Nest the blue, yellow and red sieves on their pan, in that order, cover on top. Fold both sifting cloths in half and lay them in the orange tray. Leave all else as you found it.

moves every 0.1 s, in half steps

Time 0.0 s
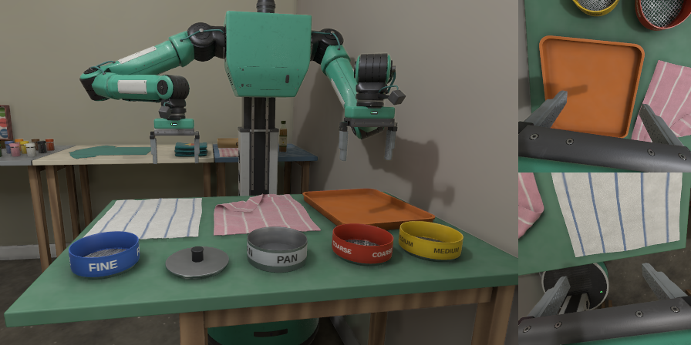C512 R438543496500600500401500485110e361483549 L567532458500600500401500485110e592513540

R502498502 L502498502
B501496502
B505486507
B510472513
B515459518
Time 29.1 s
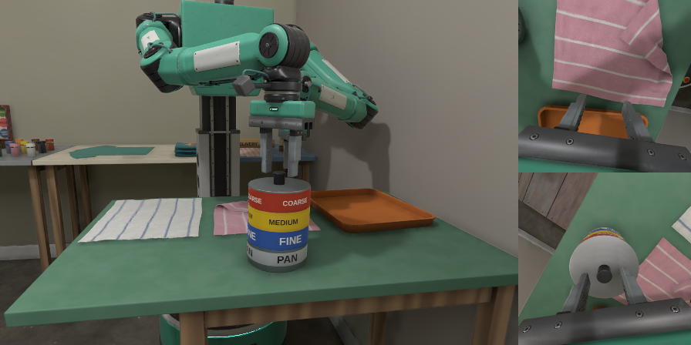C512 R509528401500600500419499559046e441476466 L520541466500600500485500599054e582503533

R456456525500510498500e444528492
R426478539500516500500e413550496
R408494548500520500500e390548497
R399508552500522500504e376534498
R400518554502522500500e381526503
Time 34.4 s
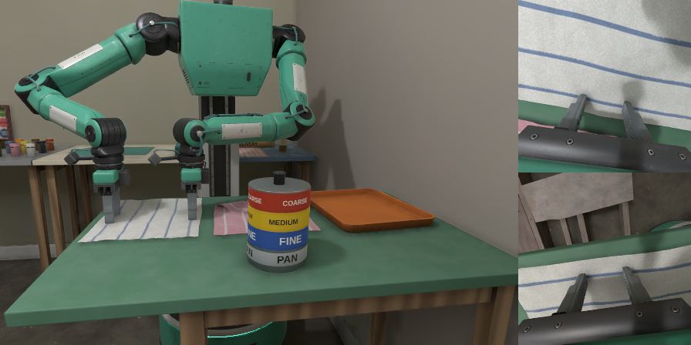C512 R407571452500600500483500599054e336493507 L456571460500600500484500599054e529512519

R502506502500500500490 L502506502500500500490
R500508502500500500490 L502506502500498500490
R500508502500500500490 L502508500500498500490
R500508502500500500490 L502506500500500500490
R500506502500500500490 L502506500500500500490
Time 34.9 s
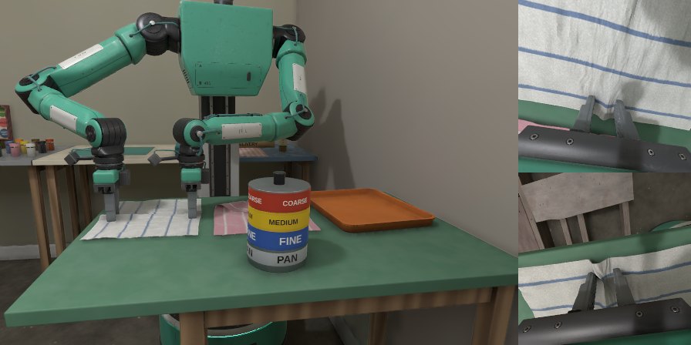C512 R407571452500600500483500599026e336493507 L456571460500600500483500599029e528512519

R500506502500500500490 L502504500498500500490
R500504502500500500490 L502504500498500500490
R502504502500500500492 L502502502500500500490
R502502502500500500492 L503502503500500500492
R501502504502500500495 L504502501500500500495
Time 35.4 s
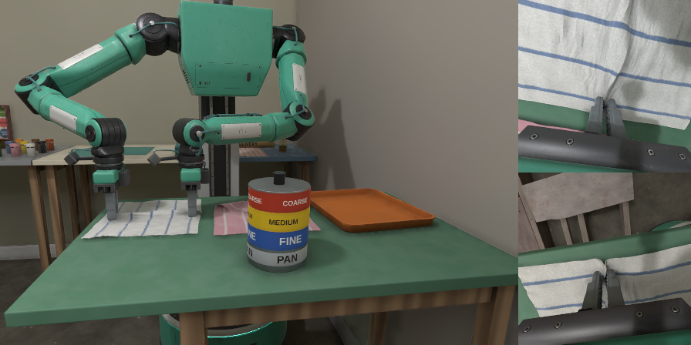C512 R407571452500600500483500599008e336493507 L456571461500600500483500599006e528512519

R499502504
R499502504500500500500
hold
R499498504 L502498500
R499482504 L502484500
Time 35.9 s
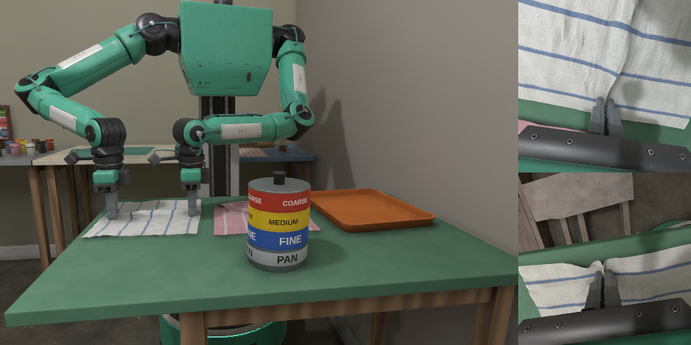C512 R407571452500600500483500599003e336493507 L456571461500600500483500599002e528512519

R500464502 L504466501
R500450502 L504452501
R502442502 L502442502
R502426502 L502426502
R500412500 L502412502
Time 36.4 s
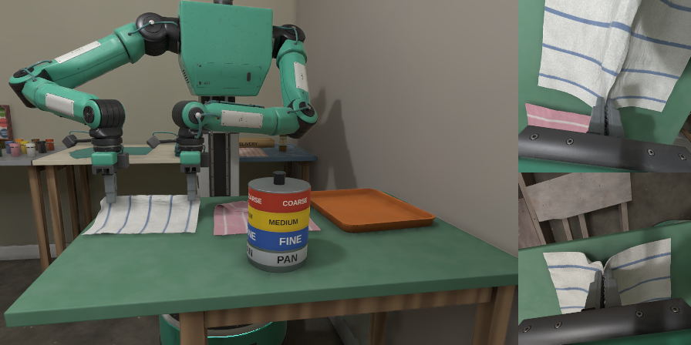C512 R407558452500600500483500599003e333488506 L456558460500600500483500599002e530510516

R500404502 L502406502
R500402502 L502402502e507464469
R502404502 L502402502500500500500e518442455
R502406500 L502406500e526422446
R502424502 L502424500e524426454
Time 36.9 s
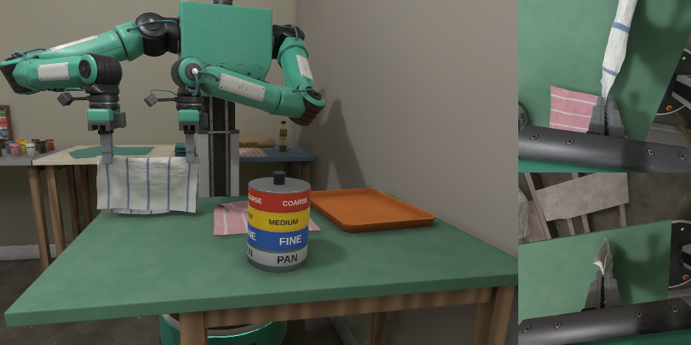C512 R407533452500600500483500599003e329478503 L456533460500600499484501599002e535497507

R502446502 L502446502e515442466
R500472502 L502470502e508468483
R500488502 Le501488494
hold
hold
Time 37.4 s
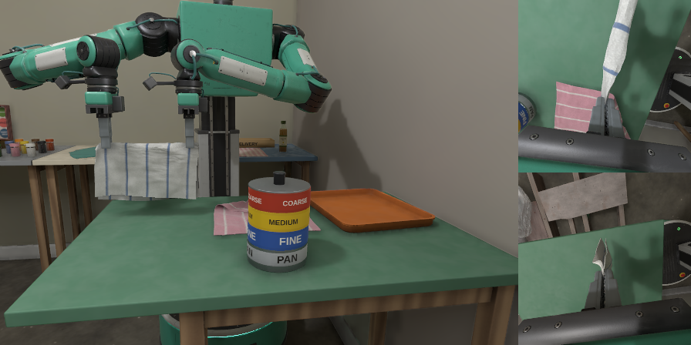C512 R407526452500600500483500599003e329476502 L456526460500600500484500599002e537490503

hold
B500500501
B499498508
B497494520
B495490534
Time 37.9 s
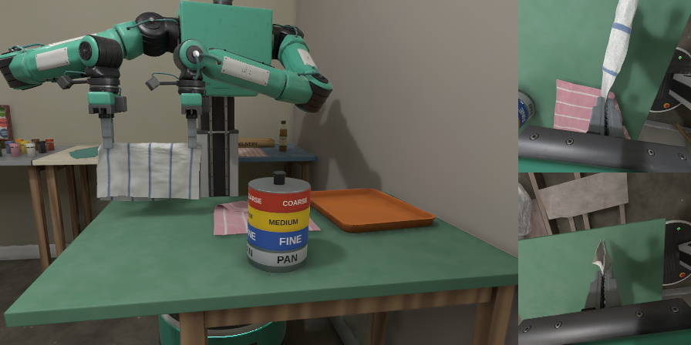C512 R410526451500600500481500598003e330476499 L459526460500600500481500598002e538490505

L499498504 B494488545
B493485555
B492483563
B491481571
B490479576
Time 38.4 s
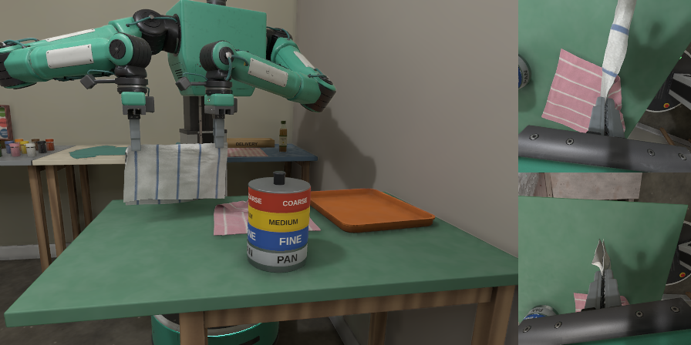C512 R431526444500600500461500592003e343476474 L476526463500600500461500592002e545490523

B490478578
B490478579
B491479577
B491480572
B492482565
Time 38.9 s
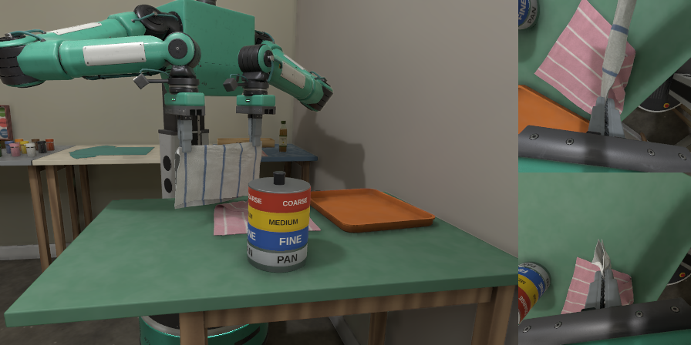C512 R460526441500600500436500577003e367476446 L498526473500600500437500577002e548490550

B493485558
B494488547
B495491535
B497493523
B499497510
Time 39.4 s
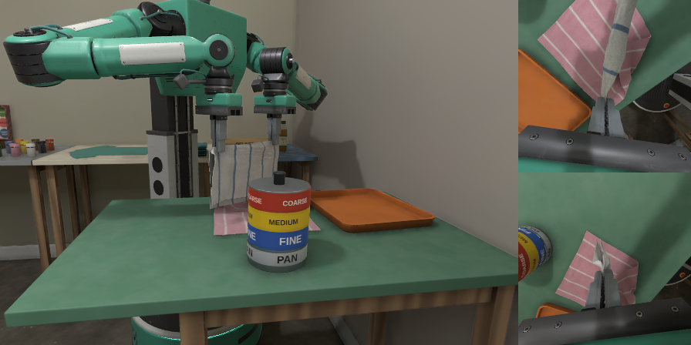C512 R477526444500600500425500566003e385476433 L510526481500600500425500566002e546490564

hold
hold
hold
hold
R528498502497492495500 L520498510497492497500
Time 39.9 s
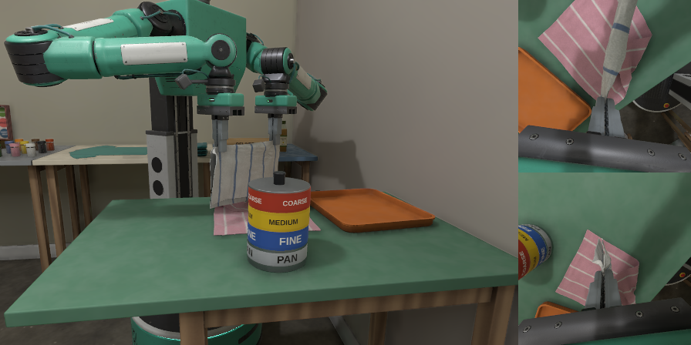C512 R477526444500600500425500566003e385476433 L510526481500600500425500566002e546490565

R563498503493484492500 L543498517495484495500
R591500505490480488500 L566500526494478491500
R607500505489476485500 L575500530492476488500
R614498504487474483500 L577500531490476488500
R615498506487474483500 L576500528492474488500
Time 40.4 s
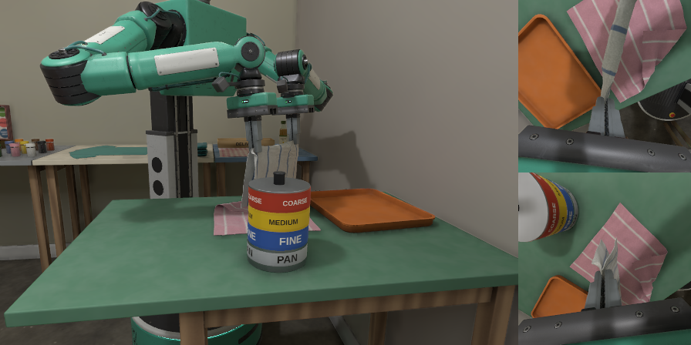C512 R501526444512599493415514550003e404487433 L526526487509599494414511551002e554491575

R613498508490474481500 L574500528495474487500
R613500508492474482500 L574498526495474485500
R613500508492476482500 L574498526495476485500
R614500510492474480500 L574500526495476487500
R614498510494474478500 L575500524495474487500
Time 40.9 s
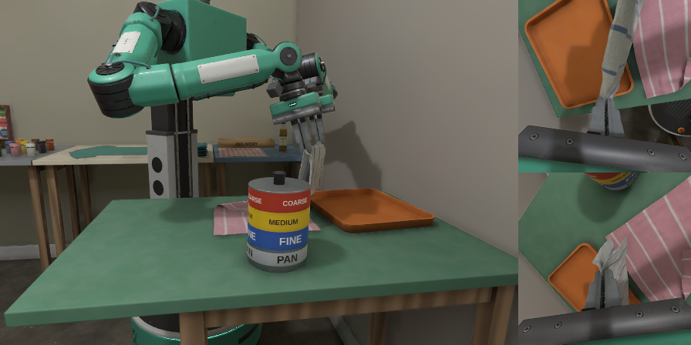C512 R532527446529595491409531528003e425492436 L546527493523597493407524529002e560490585

R612498510494476480500 L573498522497474485500
R614500512496474481500 L571498521497476483500
R614500512496474479500e576512528 L571500521497476485500
R616498514498476479500 L572500519497476485500
R615498516498476479500 L572498519499474485500
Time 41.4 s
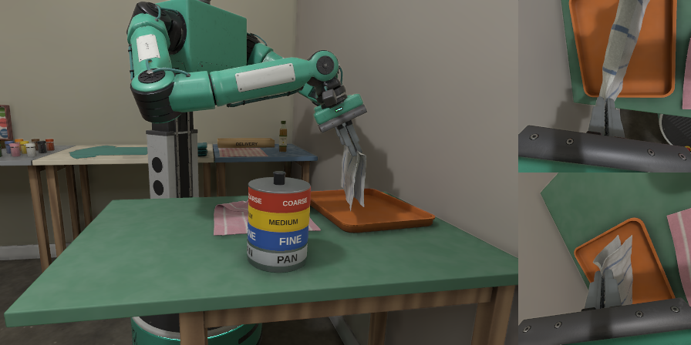C512 R562527449547588497412547506003e445494443 L566527498537593497407537506002e564489590

R613498516498474479500 L570498519501476486500
R609500515500476480500 L570500517501476486500
R611500516503476478500 L568502515501476484500
R609504517502476480500 L567504514501476486500e506484493
R593518516502480482500 L557518512501480488500
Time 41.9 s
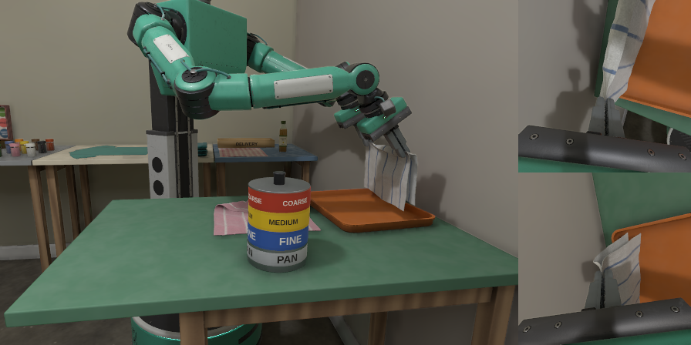C512 R592528453560579510422561488003e466492453 L584528501548587508414549487002e566486590

R571536513501484486500 L545536510500482490500
R530556504500490492500 L514556503501490494500
R491564496500496500500 L484562497
R459562489499500506500 L459558491500500500500
R445552488496500509500e472526496 L445552488500500502500
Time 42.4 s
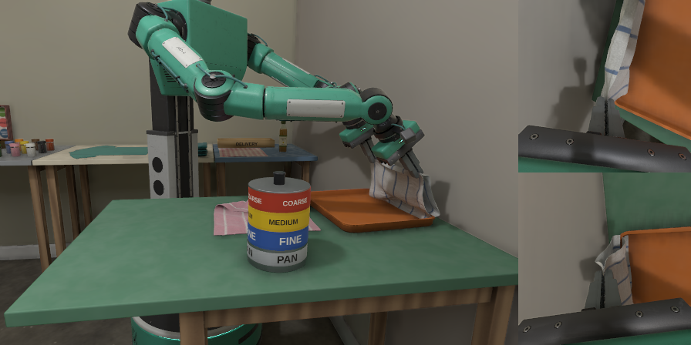C512 R599542454562577516426564481003e471494459 L587542501551585513417552480002e562491588

R439550487496500511500 L441550487499500504500
R441550487497500512500 L443550490497500503500
R441550487497500514500 L443550490497500503500
R443548488497500514500 L441548487499500506500
R443548488497500512500 L441550487499500506500
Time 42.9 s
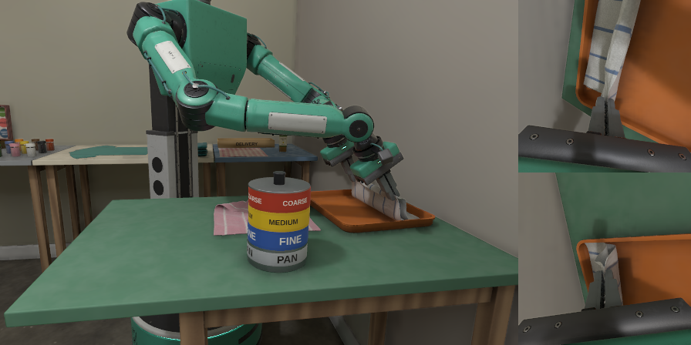C512 R583556450553584513419555480003e462500456 L571556498548587512415549479002e554499584

R441546487497500512500 L441546487
R439540489497500512500 L441542489500500502500
R441532489496500507500 L441532487e470512477
R451522492497500503500 L449524491500500502500
R462516494499500504500 L462514494
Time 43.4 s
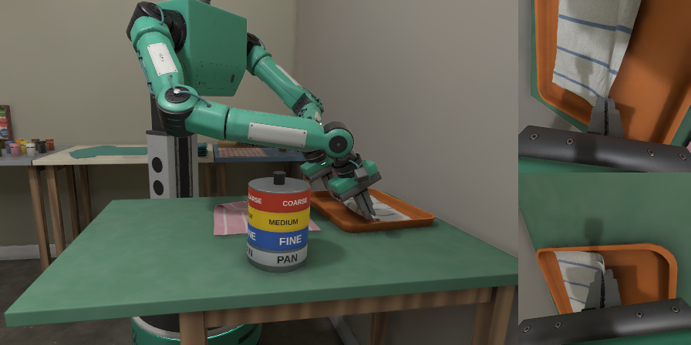C512 R569566446547588511415548479003e451503452 L557566494546588511415547479002e546504579

R480506498 L480506498
R493500503
L501498504
hold
hold
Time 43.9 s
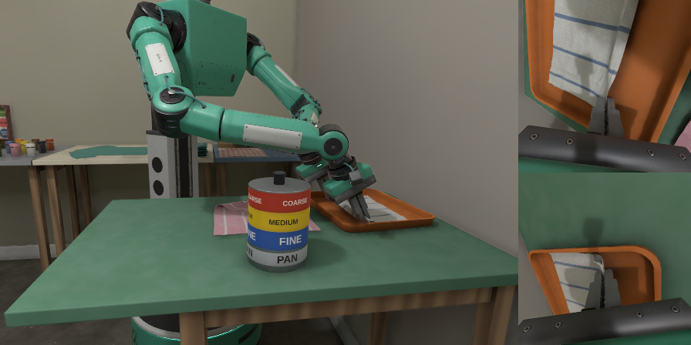C512 R566567445545588511414547479003e449504452 L554567493546588511414547479002e545505578

R500498502500500500519 L500498502500500500519
hold
hold
hold
R497492503 L496494501
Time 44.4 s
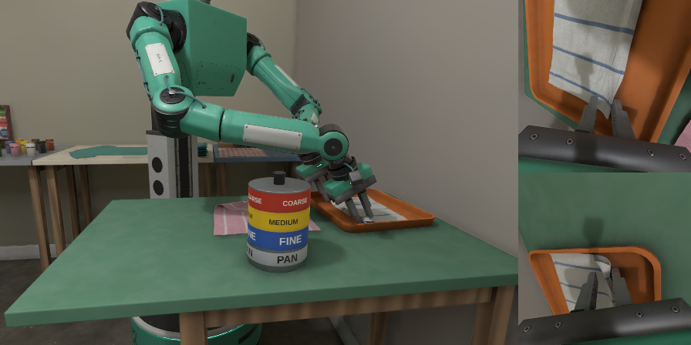C512 R566567445545588511414547479022e449503452 L554567493546588511414547479021e544505578

R486474499 L486476499
R472454496 L474456497
R457442493500504500500e456492474 L464442494498504502500
R446444493500510502503e450492475 L464442496500510502504
R440460493499520506500e449494479 L475458501499520506500
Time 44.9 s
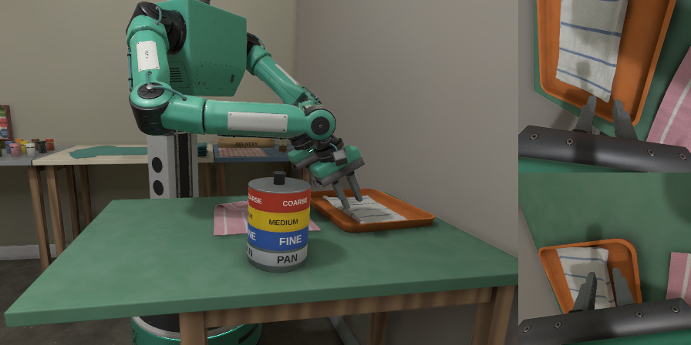C512 R556555443545589508413546483025e439501446 L547555492545589508413546483025e546503577

R437480497498528510503 L487480503498530508500
R434492500500534510500 L493494505500534510500
R434492502500536510500 L493496503500534510505
R430496503500536510500 L492494500500536510500
R429496505502536511505 L492494498500536510500
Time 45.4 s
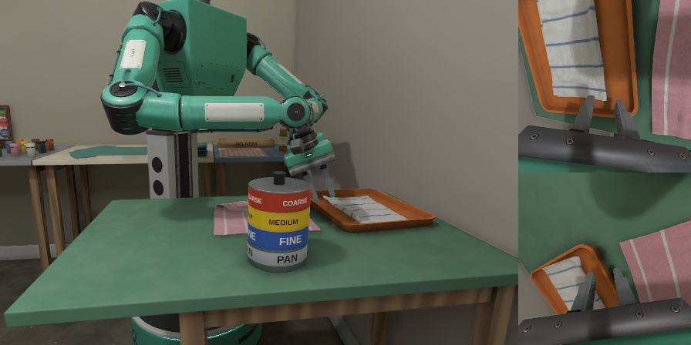C512 R538554443537593495408538512033e425501442 L545554492537593495408537512030e551502583

R431496508502536511500 L493496496502536511500
R432496510502536511503 L493496494502536509505
R434494512504536511500 L491494492502536509500
R432496512504536511500 L490494490504536511503e515482499
R435494515504534509500 L490496490504536509500
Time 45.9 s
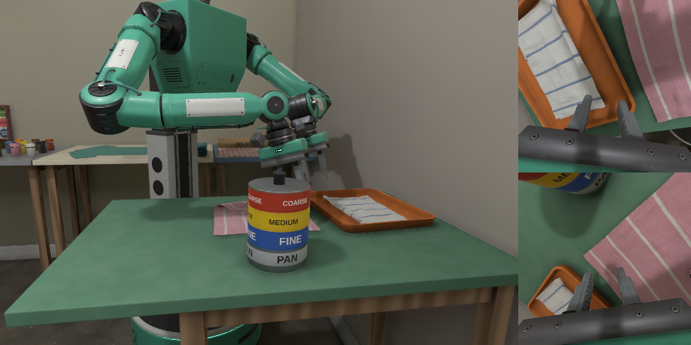C512 R520553445525596487414528543036e414501441 L542553489525596487414528543038e555499585

R435496517504536509505 L490496488504536509500
R434496521506536509500e470508508 L487494485506534509500
R436496521506536509503 L487494483507534508505
R438496524507536508500 L485494483507536508500
R440494524507536508500 L484496480507536508500
